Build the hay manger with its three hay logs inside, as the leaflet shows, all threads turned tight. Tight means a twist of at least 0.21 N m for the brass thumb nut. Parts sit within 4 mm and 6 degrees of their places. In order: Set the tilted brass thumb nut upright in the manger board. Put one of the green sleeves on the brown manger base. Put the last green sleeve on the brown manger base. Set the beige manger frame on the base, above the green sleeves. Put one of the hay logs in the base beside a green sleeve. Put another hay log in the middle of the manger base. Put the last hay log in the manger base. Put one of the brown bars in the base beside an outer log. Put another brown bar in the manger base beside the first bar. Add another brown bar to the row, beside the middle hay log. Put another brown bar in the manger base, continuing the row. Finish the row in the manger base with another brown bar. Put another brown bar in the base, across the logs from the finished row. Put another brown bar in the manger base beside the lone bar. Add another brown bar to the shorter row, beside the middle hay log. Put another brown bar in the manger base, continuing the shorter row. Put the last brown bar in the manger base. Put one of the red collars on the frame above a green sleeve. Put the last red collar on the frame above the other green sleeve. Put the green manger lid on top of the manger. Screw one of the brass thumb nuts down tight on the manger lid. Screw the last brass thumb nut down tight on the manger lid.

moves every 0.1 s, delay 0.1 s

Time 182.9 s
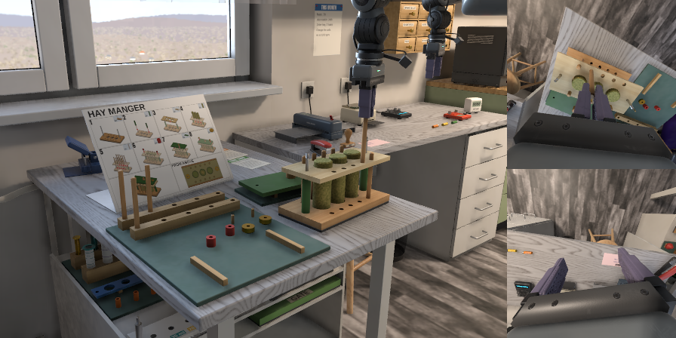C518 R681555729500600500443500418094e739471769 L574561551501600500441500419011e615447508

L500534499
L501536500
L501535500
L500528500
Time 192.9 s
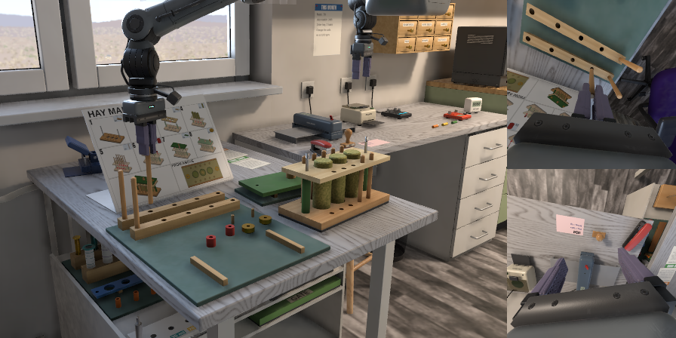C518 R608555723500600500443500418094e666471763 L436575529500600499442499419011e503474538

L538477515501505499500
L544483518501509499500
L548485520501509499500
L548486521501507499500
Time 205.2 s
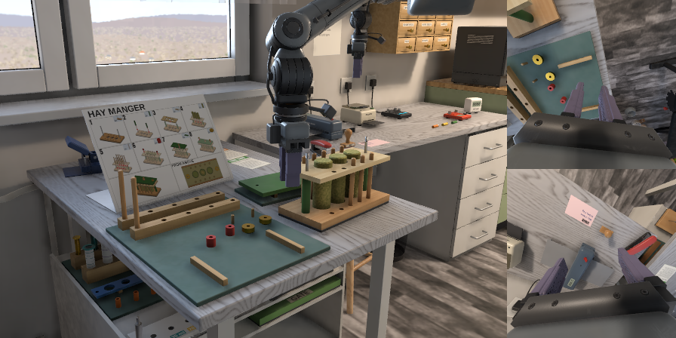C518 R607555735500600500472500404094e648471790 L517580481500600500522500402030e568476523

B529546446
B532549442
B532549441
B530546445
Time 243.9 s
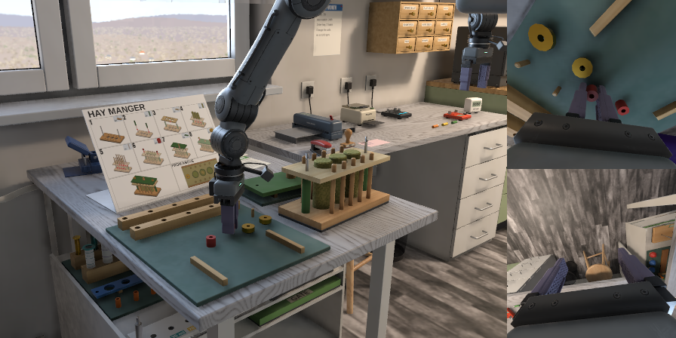C518 R684555642500600500418500442094e751470660 L487620508499600500477500403021e526485498

L510457506500501500500
L516460510500505500500
L521468515500509499500
L526473520500512499500
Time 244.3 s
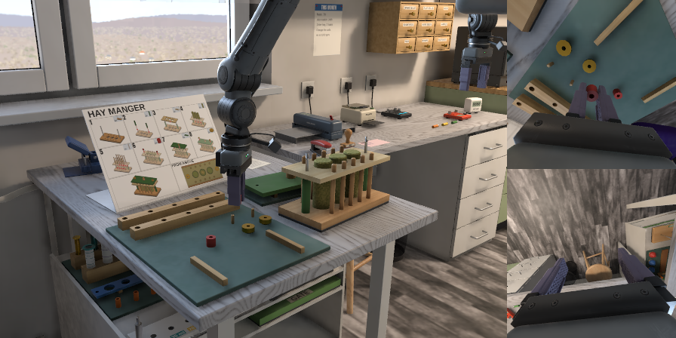C518 R683555642500600500418500442094e751471660 L492601511498600500472500404021e526470486

L531475523500515500500
L534474525500515500500
L536473526500515500500
L536472526500515500500
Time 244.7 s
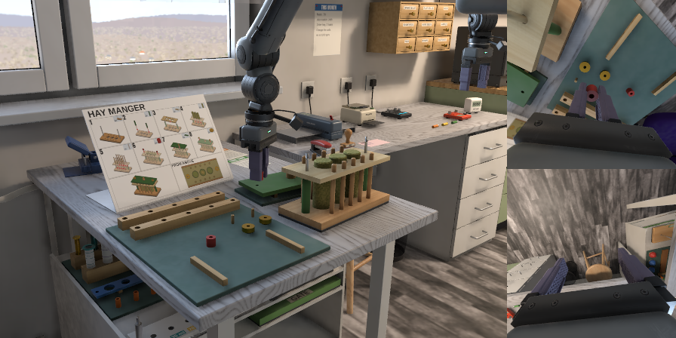C518 R683555642500600500418500442094e751471660 L506589521498600501452500412021e529464478

L536472527500515500500
L537474527500514500500
L537476527500514500500
L539481528500516500500
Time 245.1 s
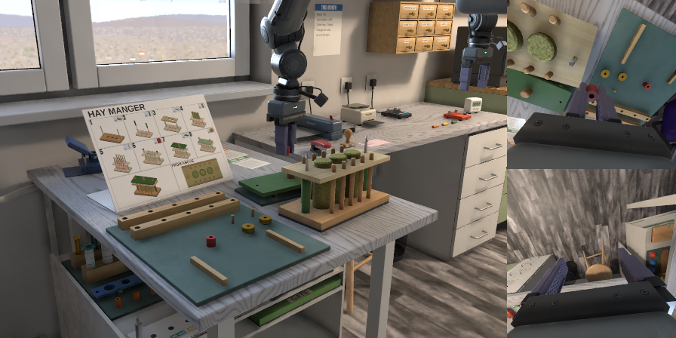C518 R683555642500600500418500442094e751471660 L522577533498600501434499425021e531461474

L540487530500517500500
L542492531501517500500
L543494531501517500500e484506531
L543495531500517500500e482508540
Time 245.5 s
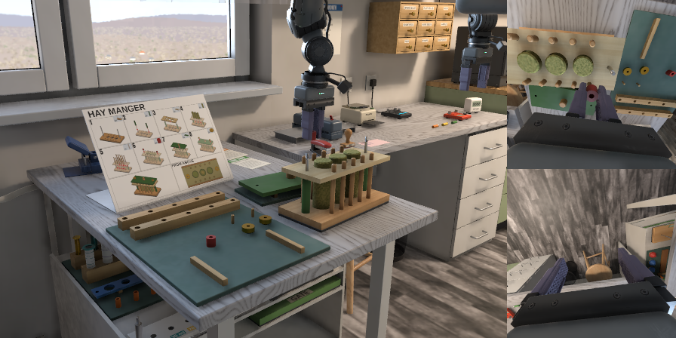C518 R683555642500600500418500442094e751471660 L541572545498600502417499444021e528463481

L542494532500517500500
L544495531500518499500
L543495531500518500500
L542495531500517500500e491510564
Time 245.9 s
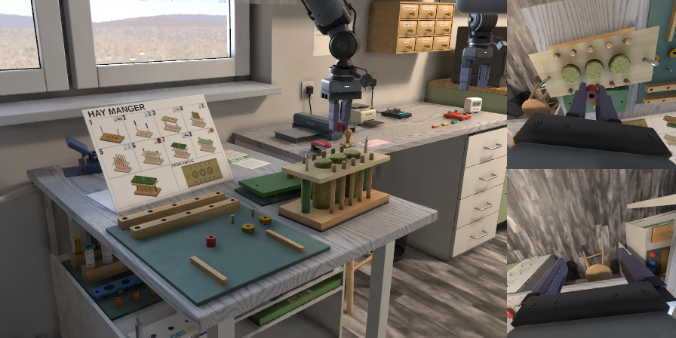C518 R683555642500600500418500442094e751471660 L560569559498600503405499469021e521468500

L541494531501516500500
L532495524501515500500
L523498516500513500500
L517503511500508500500
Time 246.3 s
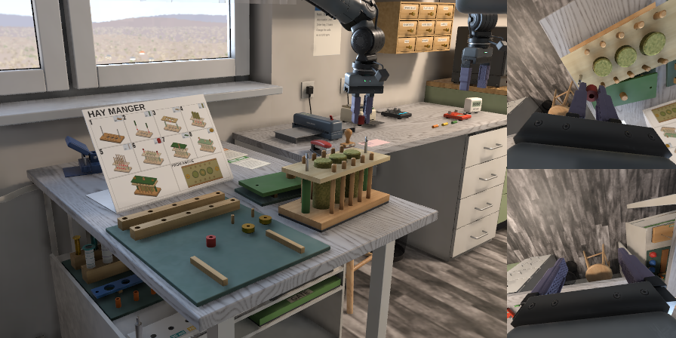C518 R683555642500600500418500442094e751471660 L576567570499600505400499492021e520472526

L513508510
L508511506
L503512502
L500507500
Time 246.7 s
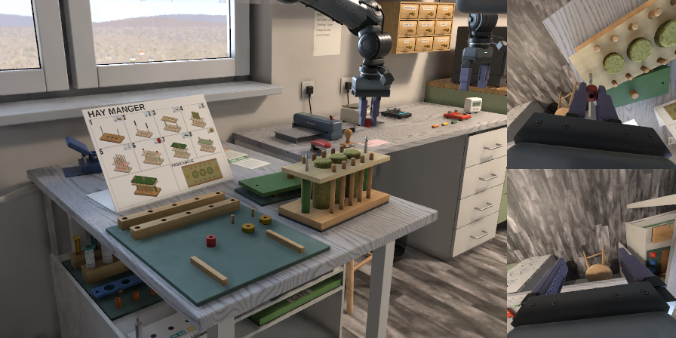C518 R683555642500600500418500442094e751471660 L581571574499600504400499497021e522476536

hold
L500500500
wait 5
L500506501
L501512501
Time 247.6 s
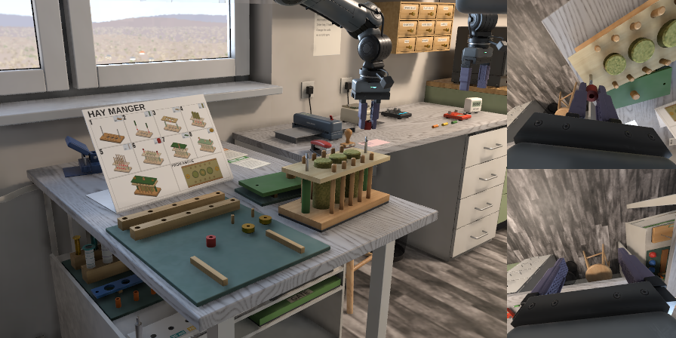C518 R683555642500600500418500442094e751471660 L581572574499600505400499497021e522477535

L501513501
L500511501
L500508500
L500507499
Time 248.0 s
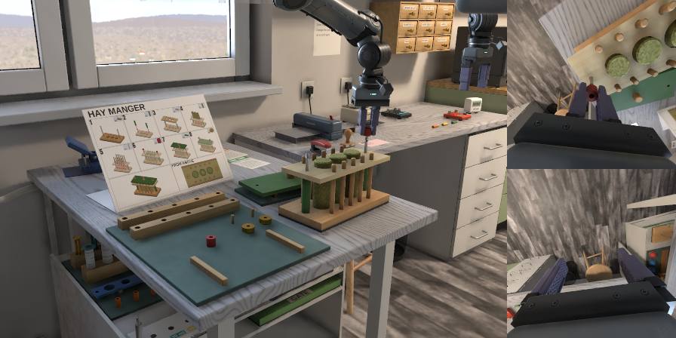C518 R683555642500600500418500442094e751471660 L581577574499600505400499497021e523480536

L500508499
L500509499
L500509499
L500508499
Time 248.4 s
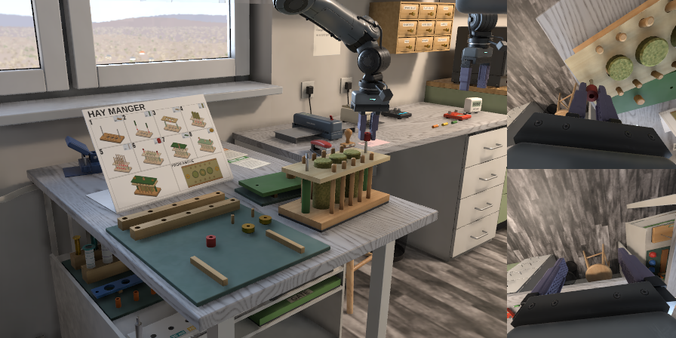C518 R683555642500600500418500442094e751471660 L581581574499600505400499497021e523482535

L500505499
hold
hold
L500507499498500499500e501499506
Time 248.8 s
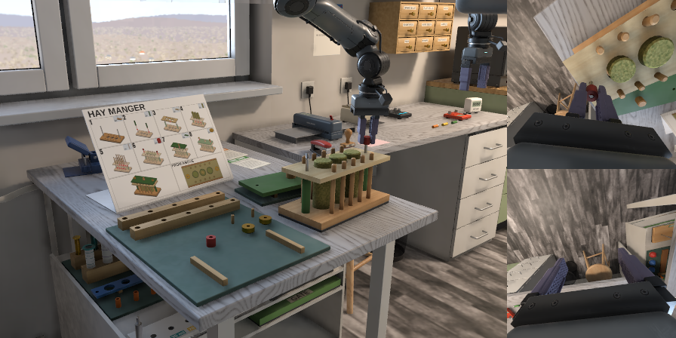C518 R683555642500600500418500442094e751471660 L581583574499600505400499497021e524483535

L500513500495500499500e503503512
L500514500
L500511500
L500508500
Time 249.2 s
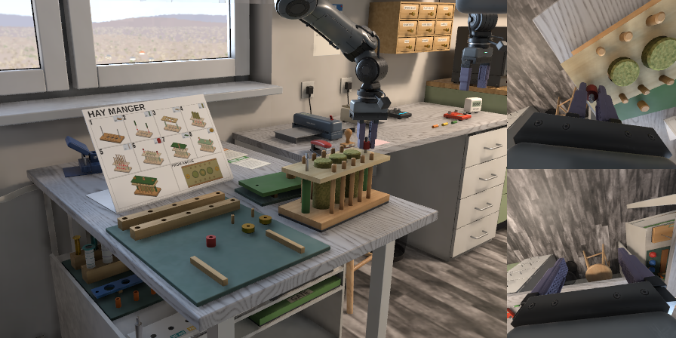C518 R683555642500600500418500442094e751471660 L581587574500600500400500497021e525485538

L500505500
L500503500
hold
hold
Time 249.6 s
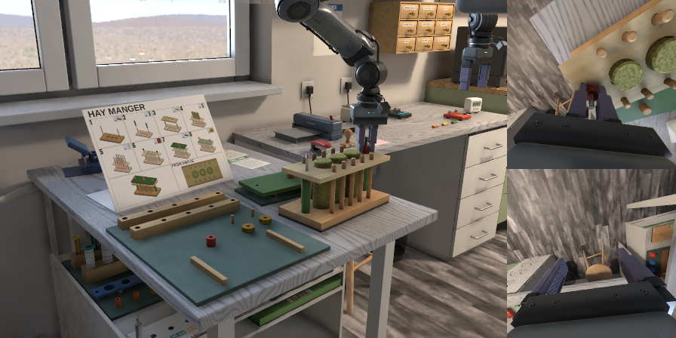C518 R683555642500600500418500442094e751471660 L581590574500600500400500497021e525486538

L500501501500500500511
hold
hold
hold
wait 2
